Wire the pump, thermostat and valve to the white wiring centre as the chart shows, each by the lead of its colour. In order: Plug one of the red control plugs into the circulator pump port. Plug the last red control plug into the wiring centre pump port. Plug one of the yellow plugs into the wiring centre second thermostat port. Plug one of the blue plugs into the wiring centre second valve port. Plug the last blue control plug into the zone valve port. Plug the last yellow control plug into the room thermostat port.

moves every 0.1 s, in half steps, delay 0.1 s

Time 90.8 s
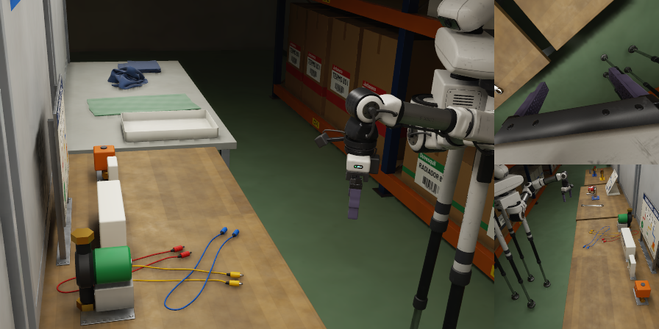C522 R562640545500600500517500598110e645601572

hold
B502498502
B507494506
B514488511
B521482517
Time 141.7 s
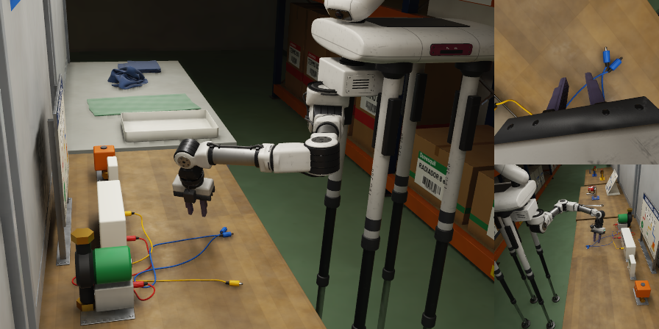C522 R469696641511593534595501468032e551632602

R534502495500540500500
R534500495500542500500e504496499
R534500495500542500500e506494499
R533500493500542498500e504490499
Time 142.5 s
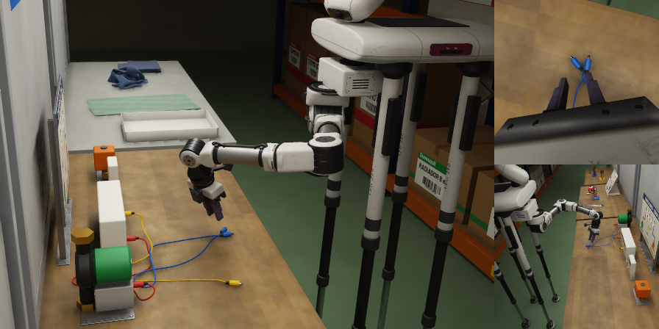C522 R483696638527594523562501422032e553631601

R532502495500540498500
R530500495500538498500e510488498
R524500496500528500500
R516500498500520500500
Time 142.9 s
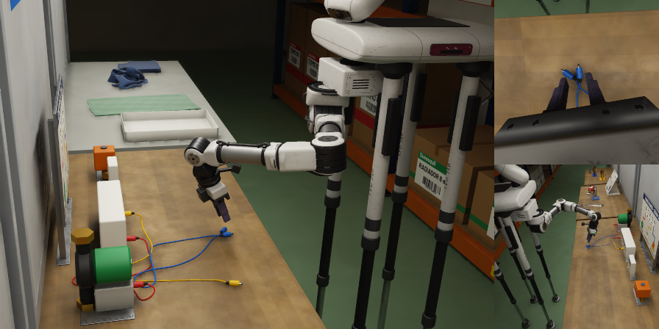C522 R489696638532593515541501409032e555629601

R508500499
hold
hold
hold
R509516503500500500492
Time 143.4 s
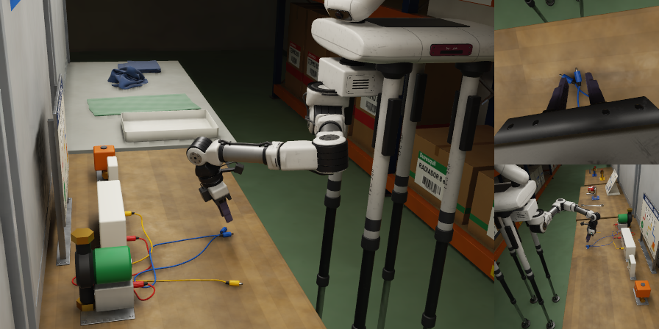C522 R490696637533593514537500407032e555629601

R515532506
R522546509500498500500
R522550511
R515548508e510518498
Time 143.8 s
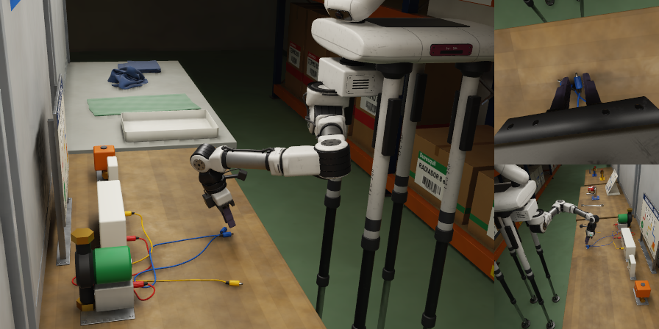C522 R494704639533593514538500407024e558634601

R507540503
R496528499
R489516494
R483510493
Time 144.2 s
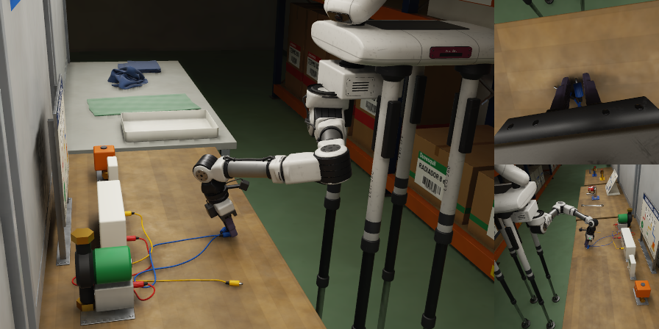C522 R494711639533593514538500407024e557637601

R481506493
R481504493
R485506492
hold
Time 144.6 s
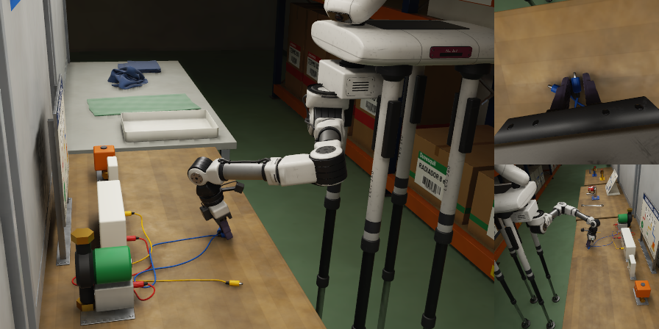C522 R490712637533593514538501407024e554638601

hold
hold
R498504500500500500476
hold
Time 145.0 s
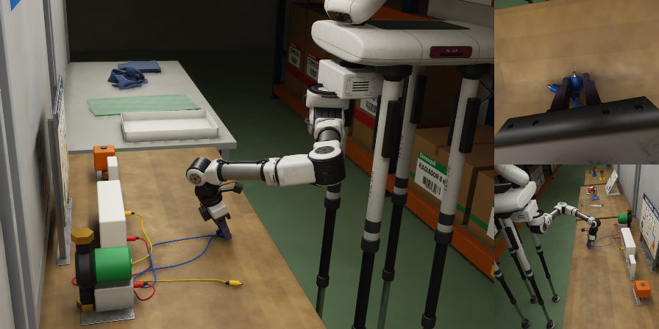C522 R490712637533593514538500407024e554638601

hold
hold
hold
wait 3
R507502503e508490499
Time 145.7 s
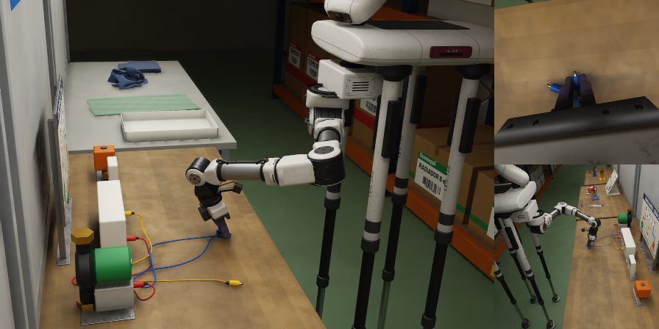C522 R490712637533593514538500407014e554638601

R513500504500500502510
R513500504500500500508
R507500503
hold
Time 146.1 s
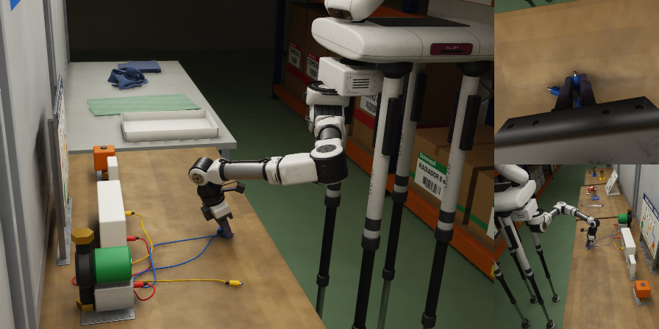C522 R492712638533593514538500407016e555637601

hold
hold
R500500498
R491502495
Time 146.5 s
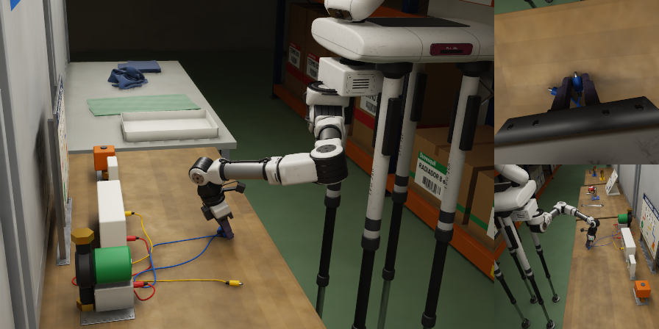C522 R492712638533593514538500407022e555637601

R487504494500500500478
R487504496
hold
hold
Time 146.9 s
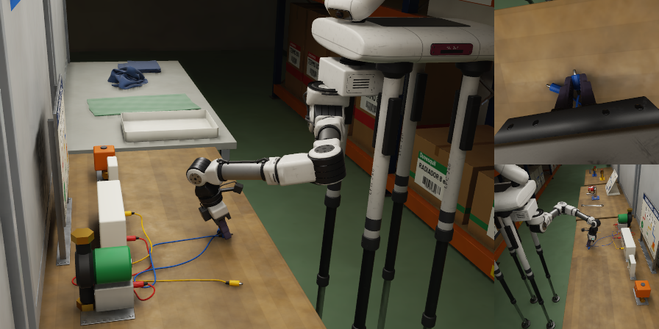C522 R490712637533593514538500407014e554637601

hold
hold
R498504500500500502510
R498504500500500502507
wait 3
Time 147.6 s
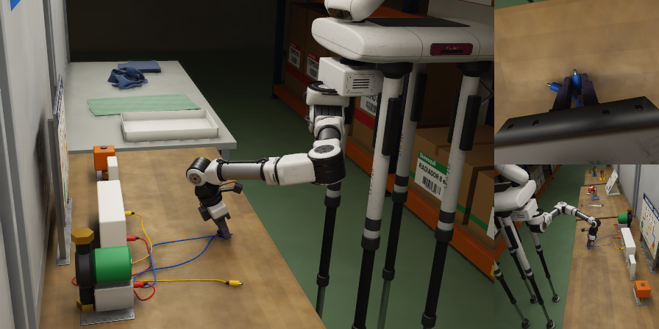C522 R490712638533593514538501407023e554637601

hold
R497504496
R491504495
R487504494500500500480
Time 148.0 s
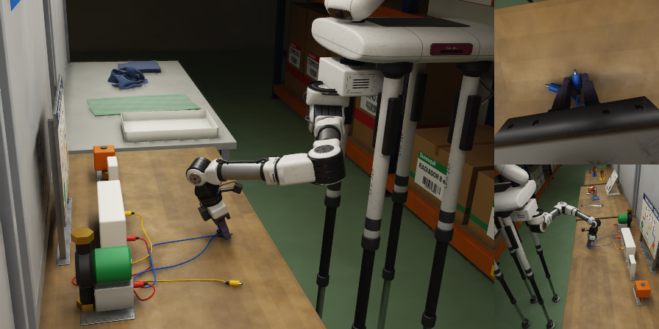C522 R489712637533593514538501407021e553637601

hold
hold
hold
hold
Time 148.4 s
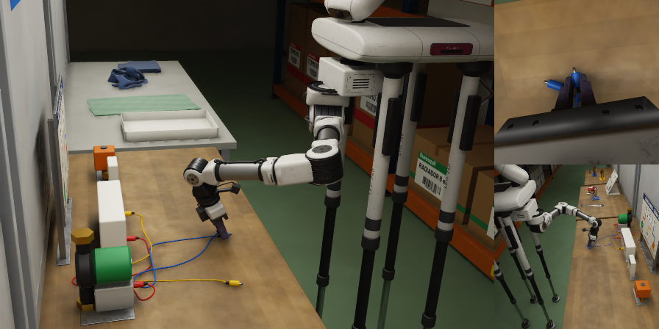C522 R488712637533593514538501407014e552637601

hold
R498484500500498502500
R496464501500494500500
R492456503500482500500
R485462506500470500500
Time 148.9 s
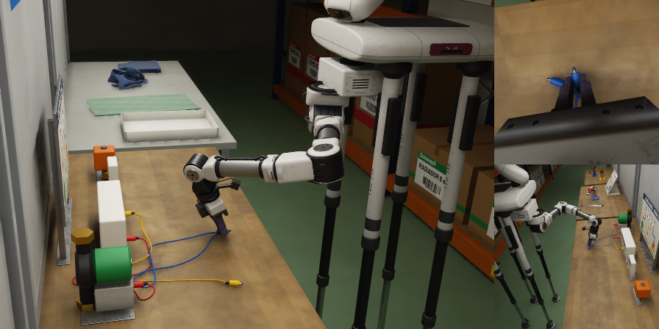C522 R487706637532593516542501409014e553635601

R481470505500462500500e502484498
R479474505500460500500
R479478507500460500500
R479478509500460500500
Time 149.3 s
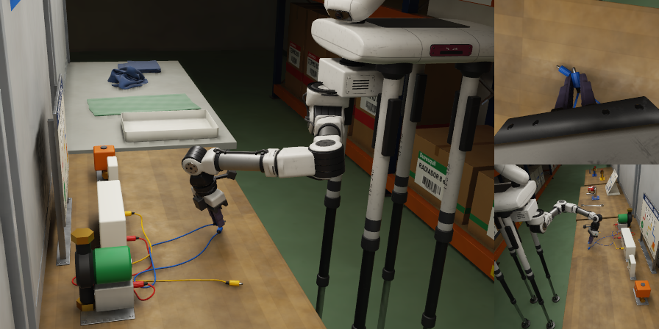C522 R483701638527593524565501424014e554633601

R479480507500460500500
R479480507500460500500e504492501
R477484508500460500500e506492499
R475488510500460500500e504494499
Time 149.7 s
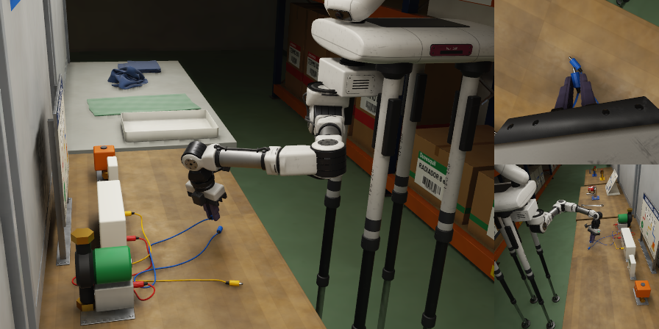C522 R479697640519593530584500445014e555632601

R474494512500460500500e502500500
R472496512500460500500e500500500
R472498512500460500500e498502500
R471500511500460500500e500500500
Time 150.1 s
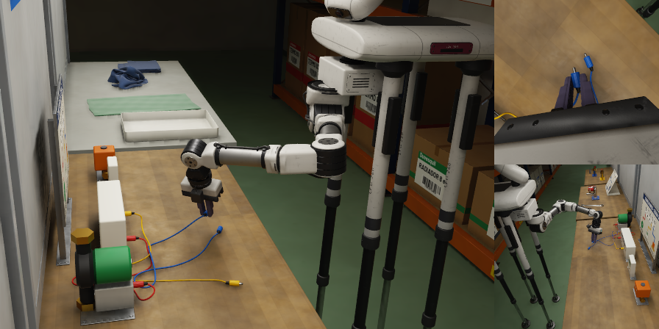C522 R473696642510593534596500471014e554632601

R470502513500460502500e500500500
R470500513500460502500e500498500
R472500512500460500500e498496500
R471500511500460500500e496494501
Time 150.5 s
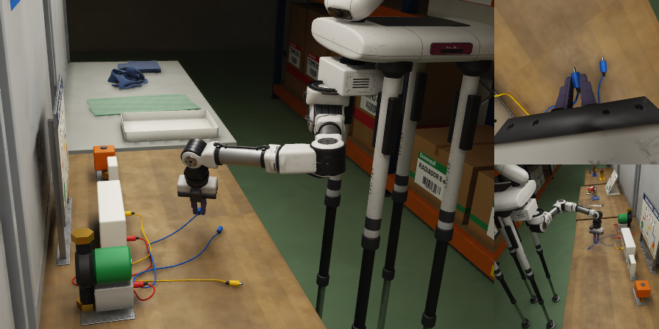C522 R467696644500593536600500499014e554632601

R472500512500460500500e496494501
R470500513500460500500e494492501
R472500512500460500500
R471500511500460500500
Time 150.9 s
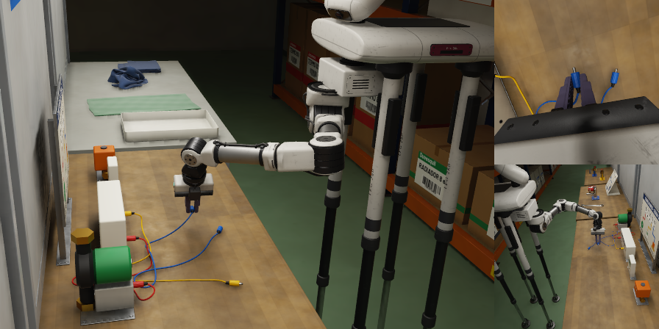C522 R461696647491593535596500526014e553630601

R471498511500460502500
R471500511500460502500
R470500513500460500500e488482502
R470500513500460500500e484480502
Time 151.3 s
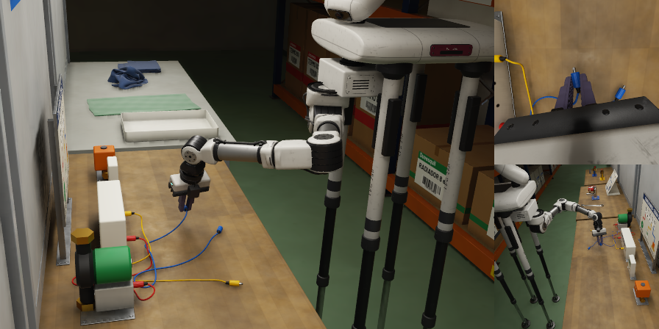C522 R456696649481593531585500552014e551628602

R470500513500460500500e479478505
R471500511500460500500
R471500511500460500500
R472498512500460502500
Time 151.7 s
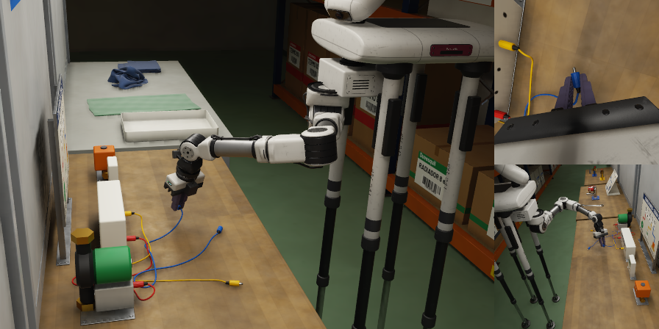C522 R449696652474593524568500574014e547625603

R472500512500460502500
R472500512500460500500e471478509
R469500511500458500500e465476511
R469500511500458500500
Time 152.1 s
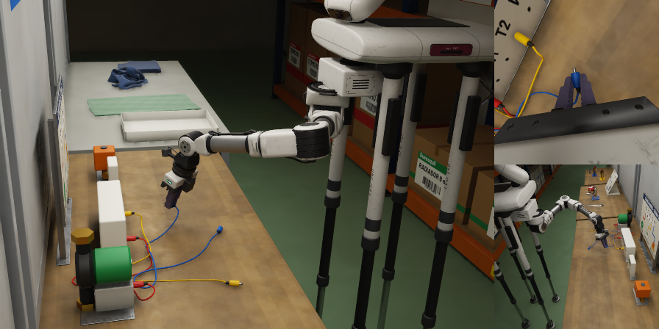C522 R444696654468593516544500590014e541621605

R471500511500460500500
R471500511500460500500
R472500512500460500500
R472500512500460500500e456486519
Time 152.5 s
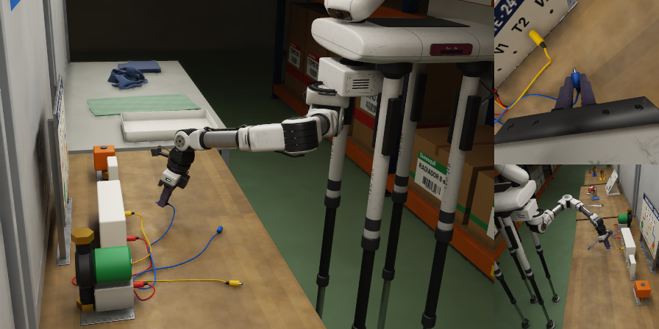C522 R438696656464593507518500598014e533619607

R471500511500460500500e455486521
R469500511500460500500
R463502512500460502500
R457508511500464500500
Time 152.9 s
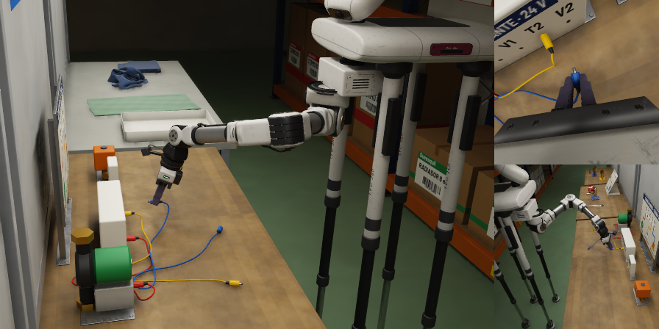C522 R431696659464593497490500599014e524617612

R444516507500472500500
R436524504500482500500e442520531
R441524501500490500500e452520528
R456518501e465516522
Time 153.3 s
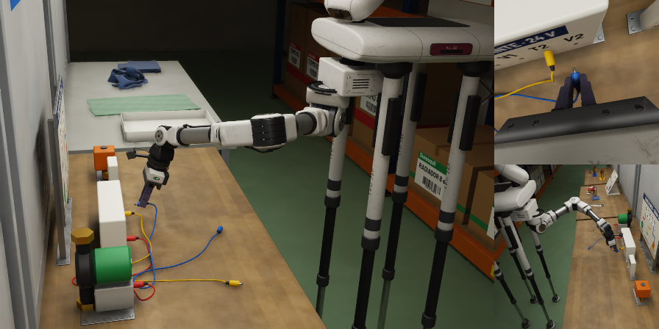C522 R420700660465593492475500597014e513621618

R478510499
hold
hold
R500500500
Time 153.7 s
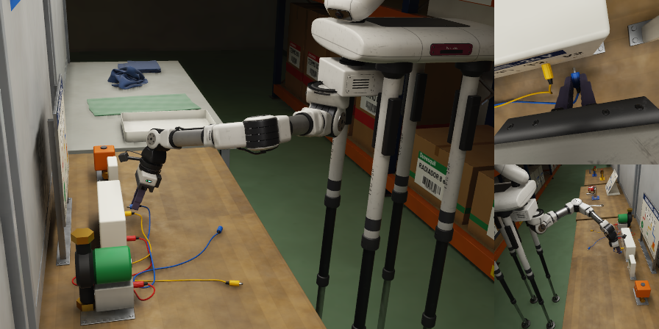C522 R417701660465593491475500597014e511622619

hold
R494500503
R486500504
R483500505
R482500503
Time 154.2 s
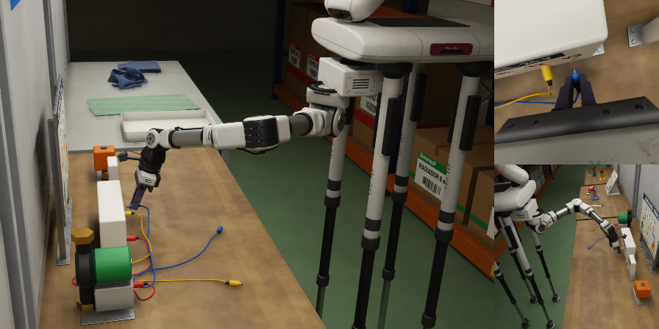C522 R415701660465593491475500597014e509623620

R486500500
R488500498
R488500498
R483500497
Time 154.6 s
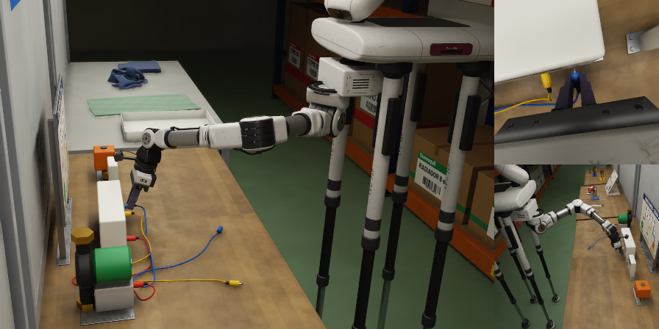C522 R413701660465593491475500597014e508624621

R481500497
R477500495
R477502495
hold
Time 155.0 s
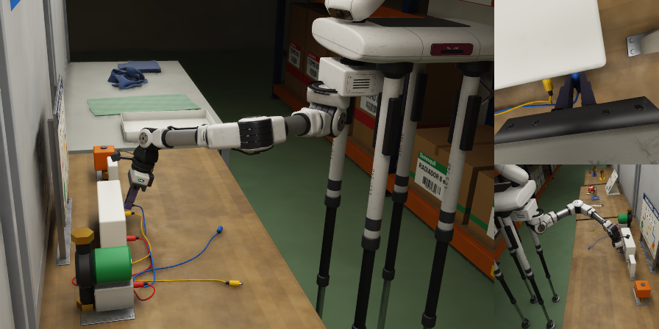C522 R411701660467594491475500597014e506625622

hold
R492500499
R496500499e506490497
R500500500e504494497
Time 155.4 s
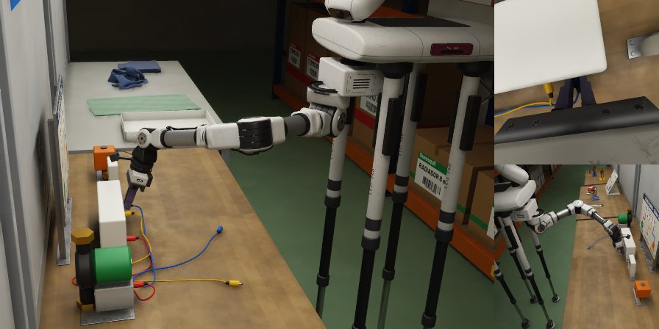C522 R411701660466594491475500597014e507624622

R502500502e504496497
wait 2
R500500500500500500518
hold
R498500500
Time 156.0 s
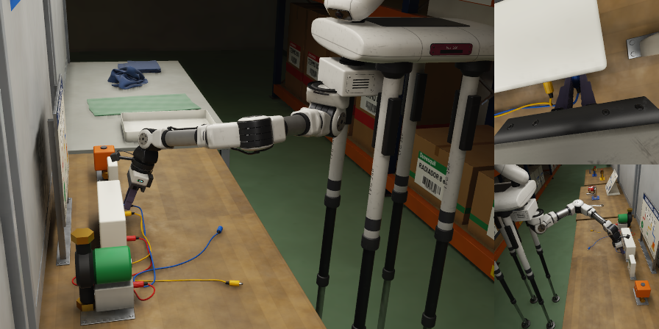C522 R411701660465593491475500597014e507624622

hold
hold
hold
hold
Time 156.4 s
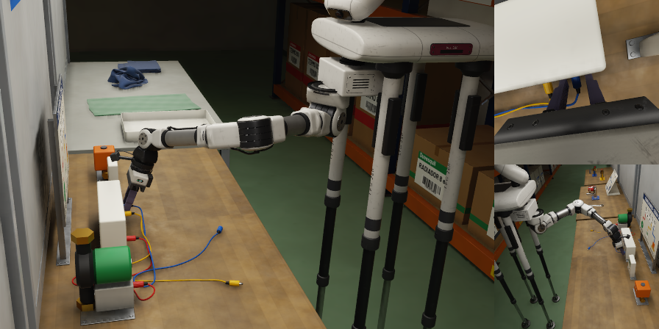C522 R410701660465593491475500597032e507624622

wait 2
R510484502
R523468505500502500500
R537458502500510500500
R545462501500518500500
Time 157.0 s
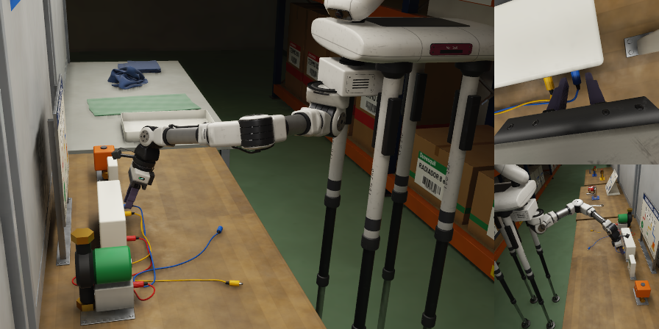C522 R413697660465593492476500597032e510621620

R548478495500528500500e548480470
R545494493500536500500e550488470
R547502489500540500500
R547502491500540500500
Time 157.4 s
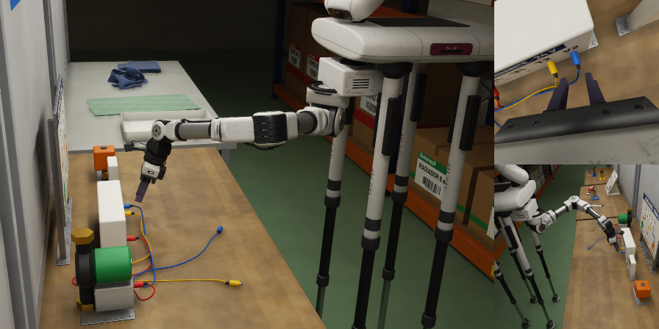C522 R423694659464593499497500600032e520618614

R547502489500540500500
R545504489500540498500
R545504489500540498500
R545502491500540500500e548506481
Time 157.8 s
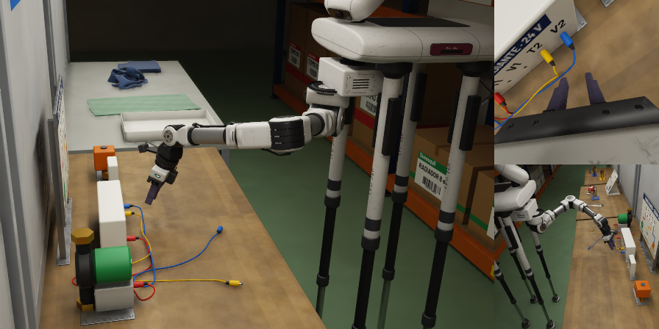C522 R432694657465593508524500597032e530621608

R545502489500540500500
R547502489500540500500
R547502491502540498500
R547502491502540498500
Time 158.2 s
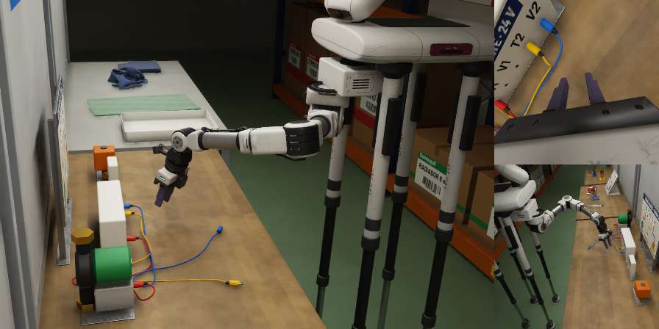C522 R441694655468593518550501587032e540623604

R545502489500540500500e537512490
R547504489500540500500e541512490
R547502489500540500500e535510493
R545502491500540500500
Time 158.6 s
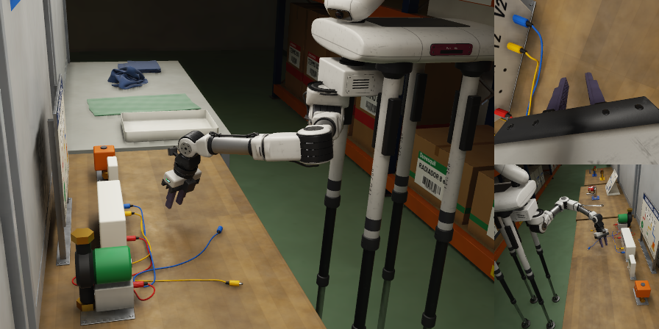C522 R451695653475593526572500569032e548626602

R545502489500540500500
R547504489500540500500
R547502489500540500500
R547502489500540500500e524506498
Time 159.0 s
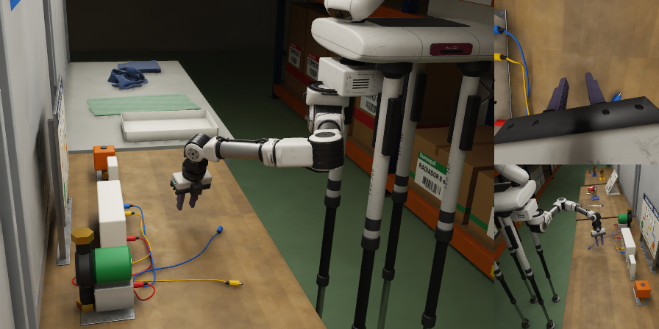C522 R460695650482593532588501547032e555629601

R545502489500540498500
R547502489500540498500
R545502489500540500500
R547502489500538500500
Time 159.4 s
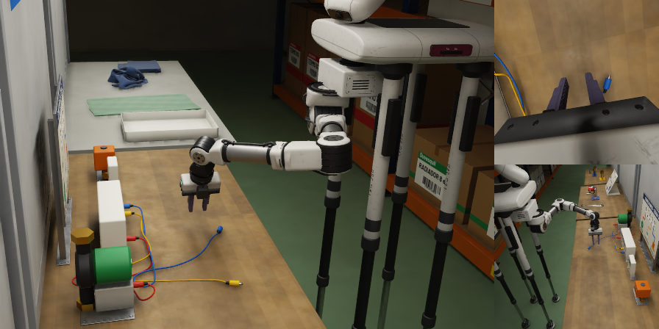C522 R469696648492593535598501521032e560631601

R545502489500538500500e522504499
R545502489500540500500
R545504489500538500500
R541506490500536498500
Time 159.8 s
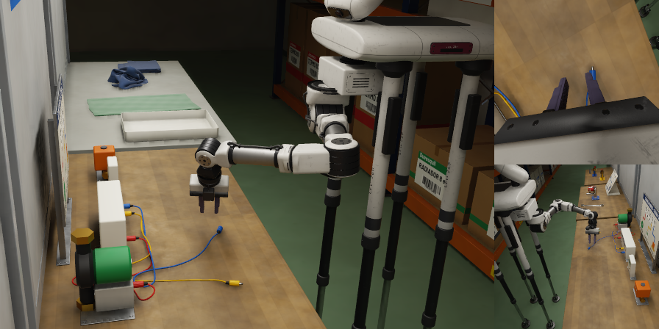C522 R478696646501593536600501493032e564632600

R531502493500528498500
R522500497500518500500
R512500498500508500500
hold
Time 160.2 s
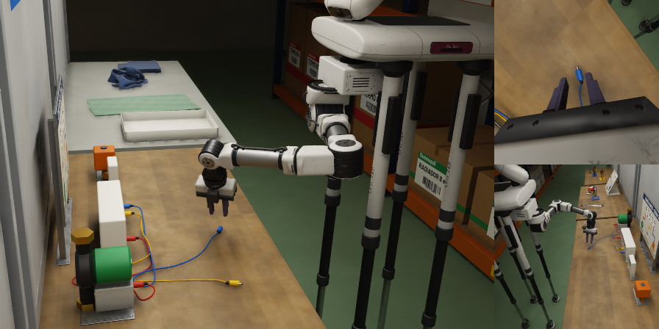C522 R484696645507593535597501476032e566633600

hold
hold
R500512500500494500500
R500526500500488500500
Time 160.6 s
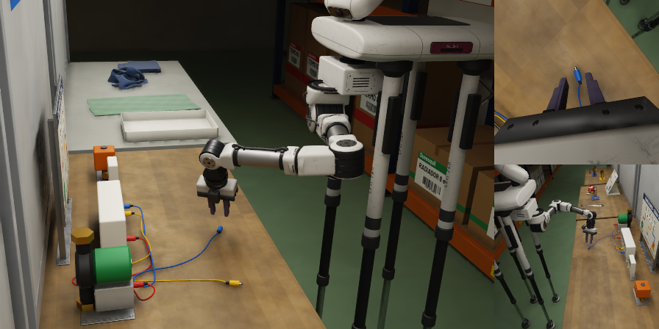C522 R484697644508593535597501476032e566633600

R498544502500486500500
R498554502500488500500
R500556500500492500500e498526502
R500546500e498518502
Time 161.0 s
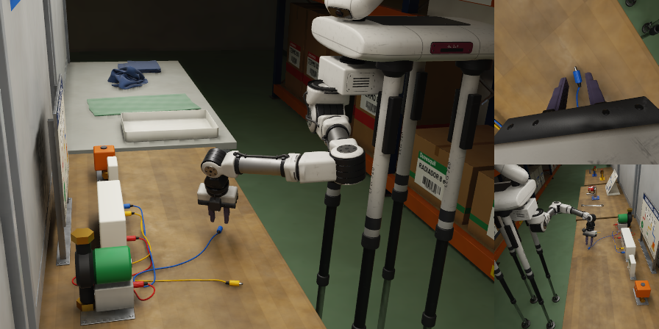C522 R484706645505593536599500485032e567638601

R500530500e498508500
R500520500e498506500
R500512498e498506500
Re500502500
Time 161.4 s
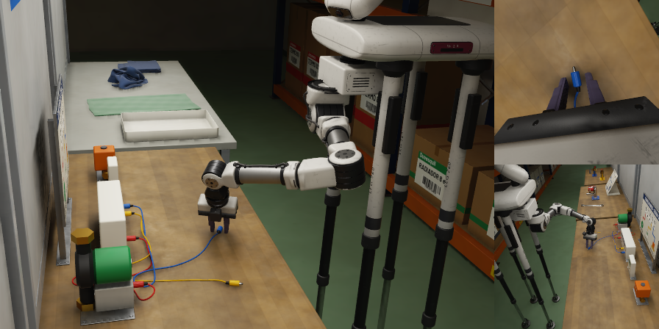C522 R484712645505593536599501485032e567640601

hold
R500502500500500500468
hold
hold
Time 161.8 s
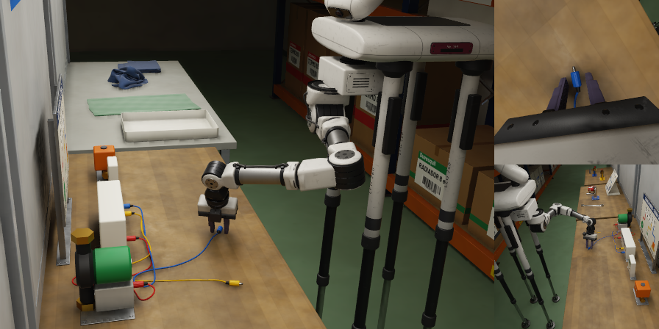C522 R484712645505593536599500485031e567640601

hold
R498502500
hold
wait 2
R498482502500498500500
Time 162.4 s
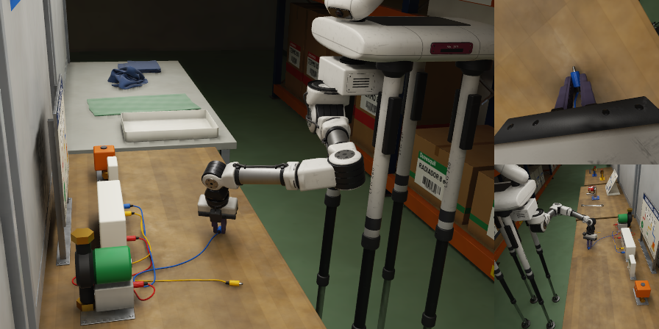C522 R484712645505593536599500485014e567640601

R495462507500496500500
R483442519500486500500
R471436535500474500500
R457442551500464500500e471468498
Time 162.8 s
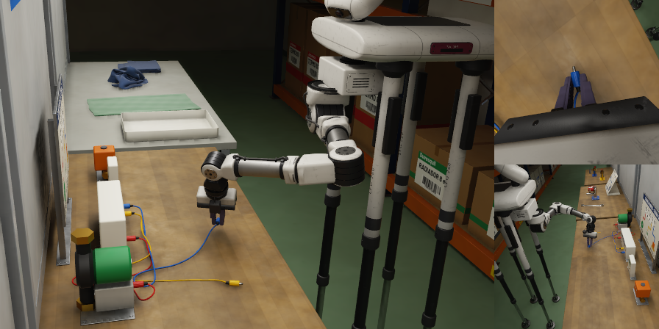C522 R481702648501593536600500495014e566636601

R451458560500462500500e459470498
R448474567500460500500
R444486571500460500500
R443494574500460502500
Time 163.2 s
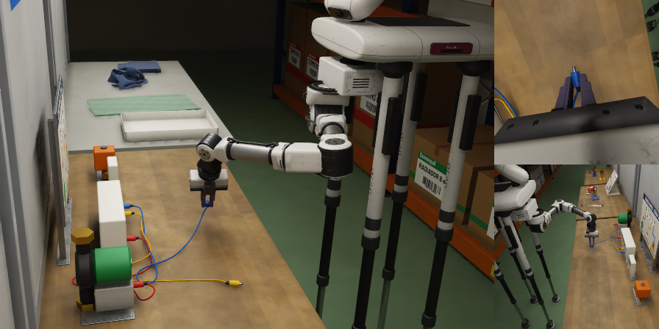C522 R471696661492593535598500522014e556631601

R441500576500460502500e427488511
R443500576500460502500e427484513
R443500576500460500500e420486518
R443500576502460500500e419488523
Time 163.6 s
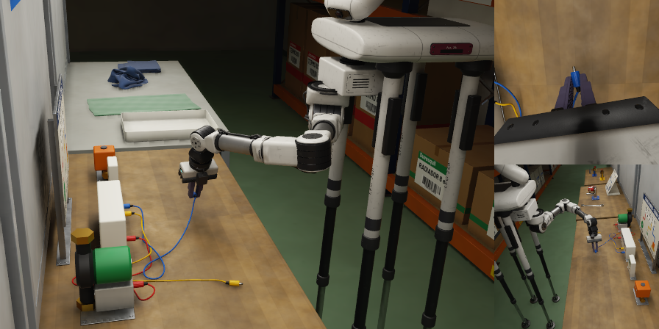C522 R459695677483593531588500548014e540629604

R441500574502460500500
R441498574500460502500
R443500576500460502500
R443500576500460500500e410490548
